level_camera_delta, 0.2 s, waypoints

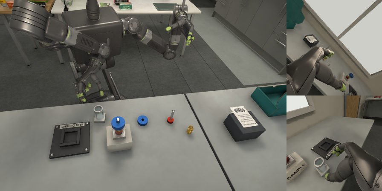R -190 569 521, 34 73 -59, -87 0 -50, 67, tips 15 5 125, 24 88 126, 6 88 125, -10 40 66, -21 39 59. L 193 355 751, -61 16 -78, -79 -8 60, 96, tips 15 12 123, 21 -106 124, 4 -106 125, -13 -107 122, -28 -104 102. Camera 668, 5 72 69, 100 -7 0

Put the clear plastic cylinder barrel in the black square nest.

R507512486500500500492t500504500i500493500m500495500r500500500l500500500 L500500500500500500500
